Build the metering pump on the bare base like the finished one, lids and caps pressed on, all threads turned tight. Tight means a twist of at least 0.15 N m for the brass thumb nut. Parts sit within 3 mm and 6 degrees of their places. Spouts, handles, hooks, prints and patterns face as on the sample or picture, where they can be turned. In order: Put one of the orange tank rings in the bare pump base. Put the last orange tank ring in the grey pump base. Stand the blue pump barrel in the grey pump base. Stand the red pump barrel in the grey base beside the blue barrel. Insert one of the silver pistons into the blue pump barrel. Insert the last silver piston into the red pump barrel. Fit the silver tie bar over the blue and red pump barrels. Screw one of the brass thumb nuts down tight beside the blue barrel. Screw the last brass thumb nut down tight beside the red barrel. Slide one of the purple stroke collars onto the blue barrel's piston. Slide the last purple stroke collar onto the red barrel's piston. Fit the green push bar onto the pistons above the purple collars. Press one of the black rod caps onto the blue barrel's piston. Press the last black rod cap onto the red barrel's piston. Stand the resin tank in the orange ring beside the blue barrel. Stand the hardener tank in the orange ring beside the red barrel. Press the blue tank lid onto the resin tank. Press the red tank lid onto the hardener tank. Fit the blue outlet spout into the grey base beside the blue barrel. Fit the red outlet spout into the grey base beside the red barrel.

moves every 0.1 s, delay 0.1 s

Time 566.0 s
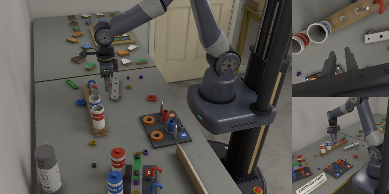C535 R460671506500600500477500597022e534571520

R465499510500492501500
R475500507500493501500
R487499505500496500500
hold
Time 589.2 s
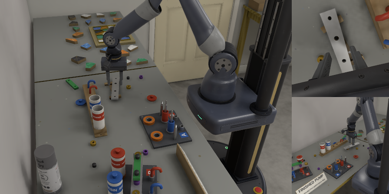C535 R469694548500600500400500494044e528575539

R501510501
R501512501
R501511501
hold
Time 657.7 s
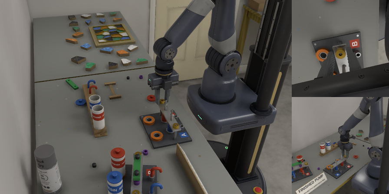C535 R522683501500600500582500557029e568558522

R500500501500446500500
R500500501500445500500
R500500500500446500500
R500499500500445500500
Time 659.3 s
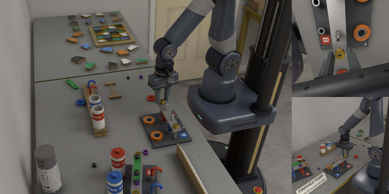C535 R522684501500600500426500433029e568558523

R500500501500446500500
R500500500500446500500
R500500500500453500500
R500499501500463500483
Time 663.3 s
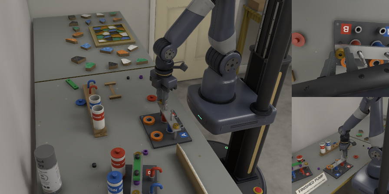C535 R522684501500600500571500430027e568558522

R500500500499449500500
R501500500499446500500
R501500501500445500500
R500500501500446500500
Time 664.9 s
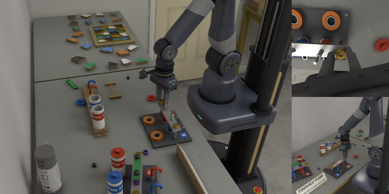C535 R522684501500600500423500564029e568558523

R500500500500446500500
R500500500500445500500
R500500501500445500500
R500500501500445500500
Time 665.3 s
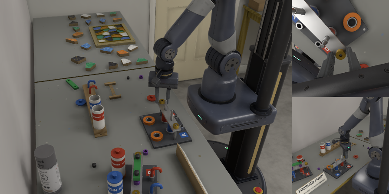C535 R522684501500600500401500488029e568558522

R500500500500446500500
R500500500500445500500
R500500501500445500500
R500499501500446500500
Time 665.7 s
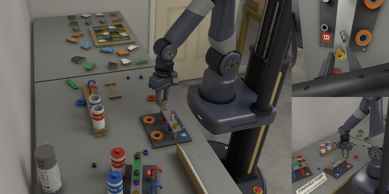C535 R522684501500600500449500414029e567558522

R500499500500447500500
R500500500500453500500
R500500501500463500483
R501500501500493500500
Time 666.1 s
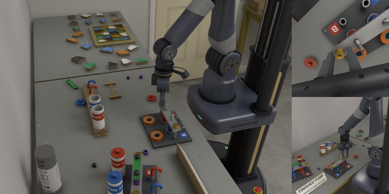C535 R521684501500600500511500401029e567558522

R501500500500524500500
R501500500500543500500
R501500500500551500500
R501500500500555500500
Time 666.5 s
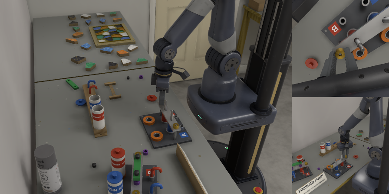C535 R521684501500600500475500403021e567558522

R501500499500557500500
R501500499500556500500
R501500499500555500500
R500500499500556500500
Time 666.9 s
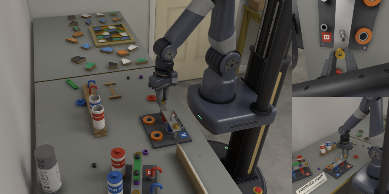C535 R522684501500600500412500453021e567558522

R500500499499556500500
R500500499499556500500
R500500499500556500500
R500500499500556500500
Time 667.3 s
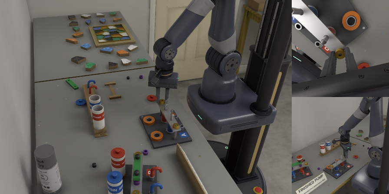C535 R522684501500600500405500532021e567558522

R500500499500556501500
R500500499500556501500
R500500499499556500500
R500500499499556500500
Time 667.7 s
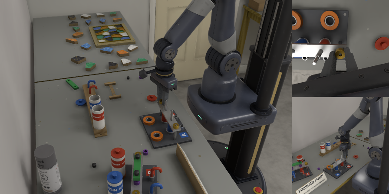C535 R522684501500600500459500591021e567558522

R500500499500555500500
R499500499500555500500
R499500500500556501500
R499500500500556501500
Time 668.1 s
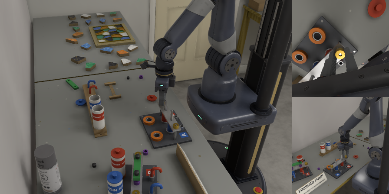C535 R522684501500600500539500592021e567558522

R500500500500555500500
R500500500500554500500
R500500500500554500500
R500500500500554500500
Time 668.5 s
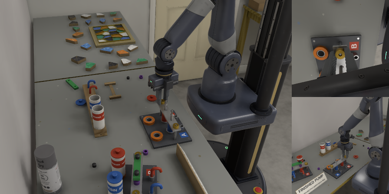C535 R522684501500600500594500534021e567558522

R500500500500556500500
R500500500500555500500
R500500500500554500500
R500500500500548500500
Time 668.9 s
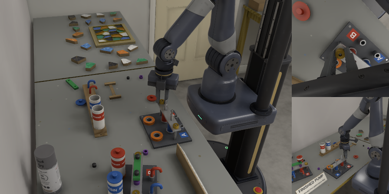C535 R522684501500600500589500454021e567558522

R500500500500539500500
R501500500500523500500
R501500500500508500500
hold
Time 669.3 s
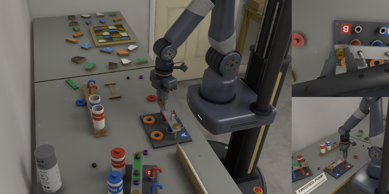C535 R521684501500600500559500419021e567558522

hold
R501500500500484500510
R501500500500466500508
R500500500500454500500
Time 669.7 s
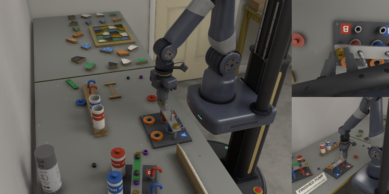C535 R522684501500600500570500429030e567558522

R500500500500448500500
R500500501500447500500
R500500501500446500500
R500499501500445500500
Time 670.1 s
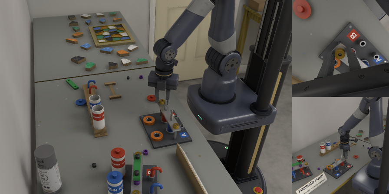C535 R522684501500600500600500498029e567558522

R500499500500445500500
R500500500500445500500
R500500500500446500500
R500500501500445500500
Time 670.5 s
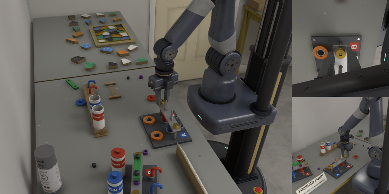C535 R522684501500600500562500579029e567558522

R500500501500446500500
R500500501500446499500
R500500500500446499500
R500500500500445500500
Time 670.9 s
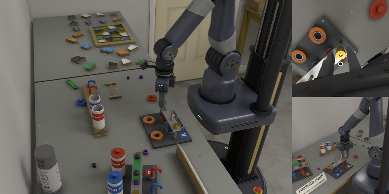C535 R522684501500600500496500600029e567558522

R500499500500445500500
R500499501500445500500
R500500501500445500500
R501500501500446500500
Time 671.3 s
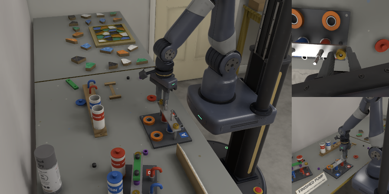C535 R521684501500600500424500564029e567558522

R501500500500446500500
R500500500500446500500
R500500500500445500500
R500499501500446500500
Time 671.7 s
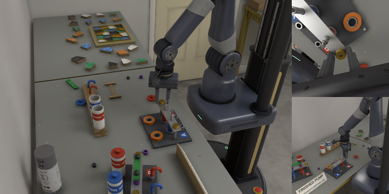C535 R522684501500600500401500489029e567558522

R500499501500445500500
R500500501500446500500
R500500500500445500500
R500500500500445500500
